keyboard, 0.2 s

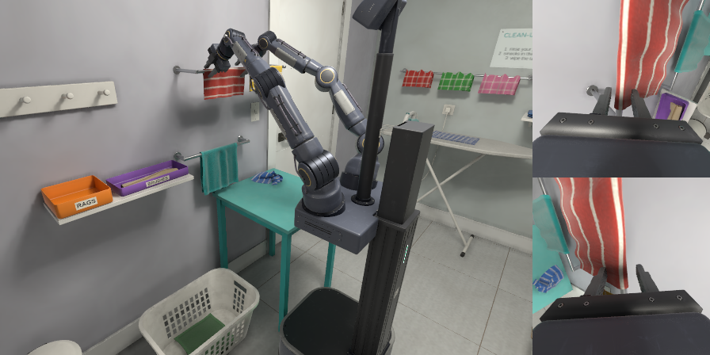R -129 105 1580, -60 58 56, -42 -82 39, 53. L -259 104 1439, -60 58 56, 42 82 -39, 35. Base. Camera 796, 0 40 92, 100 -1 0

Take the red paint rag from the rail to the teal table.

R> r1 x3 L> x3
